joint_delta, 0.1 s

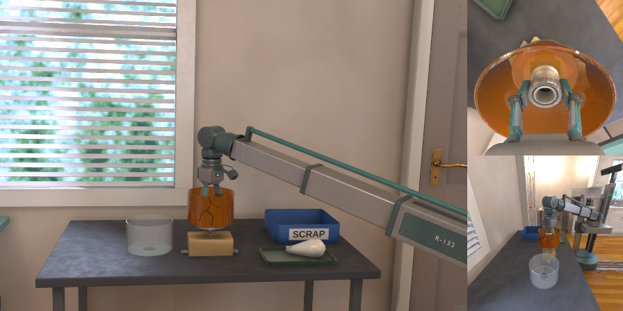R joints 44 104 237 237 0 -104 3, 701 -633 147, 0 0 -100, 74 68 0, 53. Torso joints 447. Base. Camera 873 1011 561, -14 -98 -15, -99 14 3

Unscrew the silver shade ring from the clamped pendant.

R501502501501503497089490 B500500500
